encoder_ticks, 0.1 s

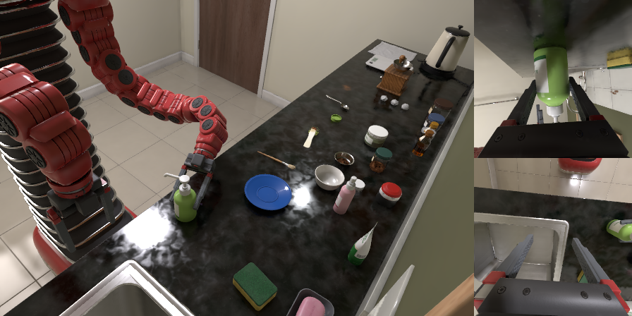R joints 44 36 -24 5 15 -40 10, 674 -231 195, 0 0 -100, 0 100 0, 80. L joints -4 13 16 18 90 -29 -66, 676 25 62, 31 -86 -41, 94 34 0, 60. Torso joints 704. Camera 1111 -379 774, -42 61 -67, 78 62 8
2551,2455,1776,2101,2214,1595,2156,80,2003,2191,2234,2249,3075,1717,1300,60,704

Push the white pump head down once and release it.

2574,2448,1746,2110,2200,1604,2175,65,2006,2193,2237,2255,3080,1715,1326,50,704
